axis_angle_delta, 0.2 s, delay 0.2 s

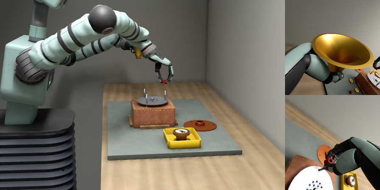R 570 -102 1020, 3 0 -100, 94 -34 3, 7, tips 13 29 104, 21 49 105, 5 49 105. L 498 303 1079, 0 -95 -31, -100 0 0, 28, tips 13 -19 104, 20 -59 105, 6 -60 105. Base. Camera 349 -1661 1363, 8 97 -25, 100 -9 -1

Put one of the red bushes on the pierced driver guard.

right position: 0.0 -1.7 -2.0; rotation: -0.55 0.49 -0.67 0.3; gripper: 0.0; thumb: 0.0 1.0 -0.3; index: -0.2 -0.7 -0.2; middle: 0.0 -0.5 -0.2
left position: 0.0 0.0 0.0; rotation: 0.86 0.50 0.09 0.1; gripper: 1.3; thumb: 0.1 -1.3 -0.3; index: 0.0 0.5 -0.1; middle: 0.0 0.7 -0.2
base: 0.0 0.0 0.0
